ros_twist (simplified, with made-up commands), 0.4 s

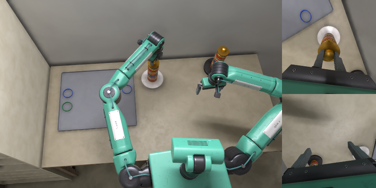R 451 -219 1071, 0 0 -100, 0 100 0, 110. L 717 30 1004, 1 0 -100, 74 -67 1, 29. Base. Camera -56 220 2281, 41 -6 -91, -15 -99 0

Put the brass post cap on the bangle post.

right_twist: {linear: {x: 0.000, y: 0.000, z: 0.000}, angular: {x: 0.00, y: 0.00, z: 0.00}}
right_gripper: {position: 0.110}
left_twist: {linear: {x: 0.000, y: 0.000, z: 0.002}, angular: {x: 0.00, y: 0.01, z: -2.03}}
left_gripper: {position: 0.023}
cmd_vel: {linear: {x: 0.000, y: 0.000}, angular: {z: 0.000}}
